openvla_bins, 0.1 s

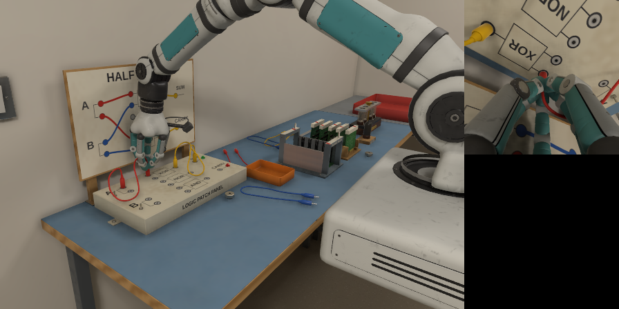R -229 24 962, -13 93 36, -82 10 -57, 5, tips 0 -4 147, 7 2 144, 6 13 149, -7 11 149, -9 2 145. Base. Camera 440, 1 -94 -35

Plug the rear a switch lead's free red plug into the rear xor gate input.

129 125 127 128 128 128 0 128 128 128 128 128 128 128 128 128 128 128 128 128 128 128 128 128 128
